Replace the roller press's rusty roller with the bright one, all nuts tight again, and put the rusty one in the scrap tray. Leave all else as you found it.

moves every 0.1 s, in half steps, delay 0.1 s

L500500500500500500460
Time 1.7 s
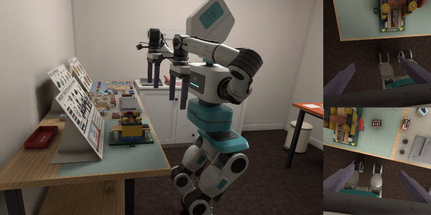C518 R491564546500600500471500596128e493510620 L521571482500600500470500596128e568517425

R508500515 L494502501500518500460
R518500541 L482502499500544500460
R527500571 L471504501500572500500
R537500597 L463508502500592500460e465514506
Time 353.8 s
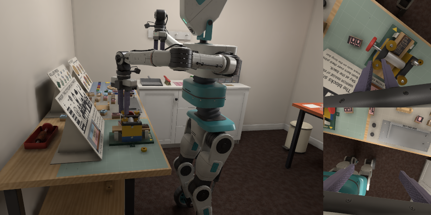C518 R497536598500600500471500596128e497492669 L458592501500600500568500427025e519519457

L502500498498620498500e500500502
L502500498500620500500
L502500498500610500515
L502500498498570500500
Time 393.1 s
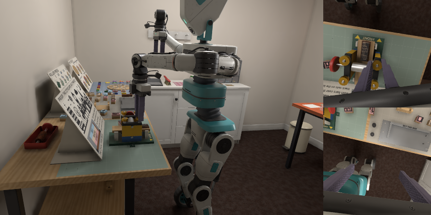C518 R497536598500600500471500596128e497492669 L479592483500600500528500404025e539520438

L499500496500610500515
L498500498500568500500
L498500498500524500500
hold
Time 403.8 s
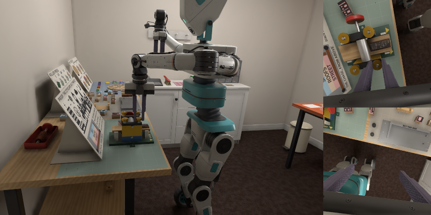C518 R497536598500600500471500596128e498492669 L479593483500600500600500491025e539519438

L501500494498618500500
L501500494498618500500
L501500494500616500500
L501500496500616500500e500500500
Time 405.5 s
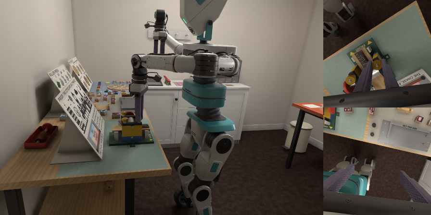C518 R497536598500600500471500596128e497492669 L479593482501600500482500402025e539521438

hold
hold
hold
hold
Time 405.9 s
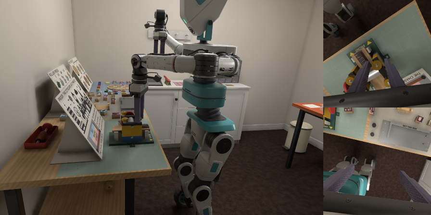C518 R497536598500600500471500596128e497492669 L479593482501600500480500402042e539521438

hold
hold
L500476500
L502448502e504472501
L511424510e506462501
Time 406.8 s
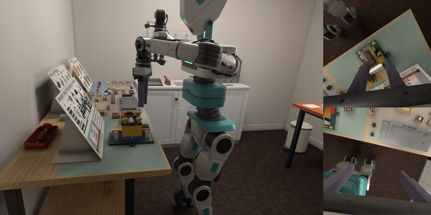C518 R497536598500600500471500596128e497492669 L483573486500600500479500402042e541511439

L523448520
L513474510
hold
hold
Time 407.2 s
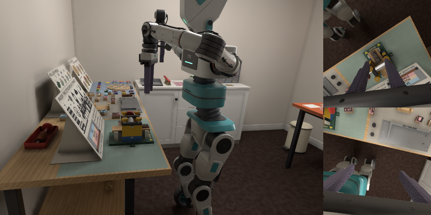C518 R497536598500600500471500596128e497492669 L488560490500600500479500402042e542506440

hold
hold
hold
hold
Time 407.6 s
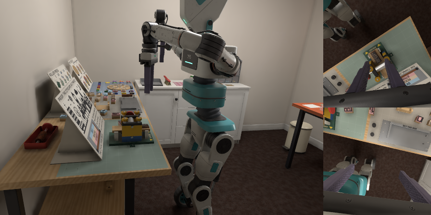C518 R497536598500600500471500596128e497492669 L488560490501600500479500402042e542506440

hold
hold
hold
hold
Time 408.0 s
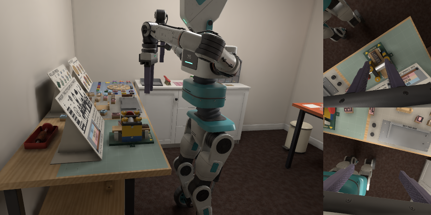C518 R497536598500600500471500596128e497492669 L488560490501600500479500402042e542506440

hold
hold
hold
hold
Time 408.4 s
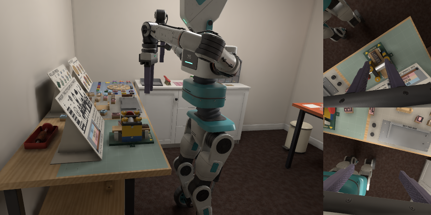C518 R497536598500600500471500596128e497492669 L488560490501600500479500402042e542506440

done
